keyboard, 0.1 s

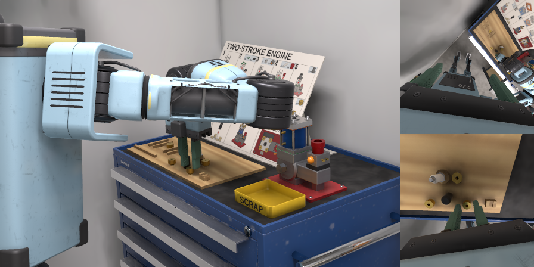R -54 520 1469, 0 100 0, 75 0 -66, 28. L -305 80 1588, 0 100 0, 93 0 -38, 110. Base. Camera 558, -2 29 96, 100 6 0

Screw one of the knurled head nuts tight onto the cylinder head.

R> f3 w1
